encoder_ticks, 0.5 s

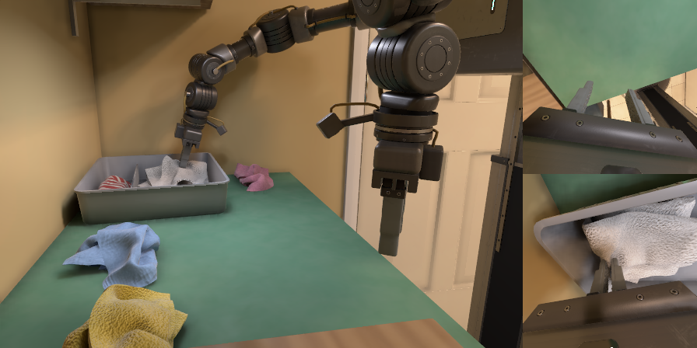R joints 83 37 -116 59 -50 -8 110, 667 -464 65, 29 -19 -94, -8 97 -22, 7. L joints 89 43 -113 128 -69 -15 -41, 385 264 117, 0 -5 -100, -54 -84 4, 59. Torso joints 783. Base. Camera 617 674 301, -16 -96 -24, -99 16 0
2989,2464,726,2720,1474,1963,3305,7,3058,2537,764,3505,1267,1883,1583,59,783,0,0,2048

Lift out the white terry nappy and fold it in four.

3068,2412,697,2874,1347,1832,3433,5,3035,2594,795,3486,1321,1908,1718,59,782,0,0,2048
